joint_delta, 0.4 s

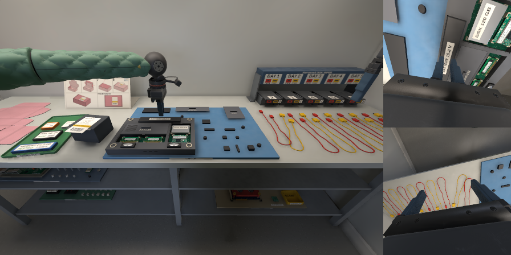R joints 6 110 16 119 -62 98 -148, 525 -512 1103, 0 0 -100, 0 100 0, 110. L joints 110 40 -103 105 -75 86 -28, 753 139 936, 0 0 -100, -100 0 0, 17. Torso joints 478. Head 0 33. Camera 148 -2 1256, 83 0 -56, 0 -100 0

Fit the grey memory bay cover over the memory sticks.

R502500500501501501502500 L472386511347507500463500
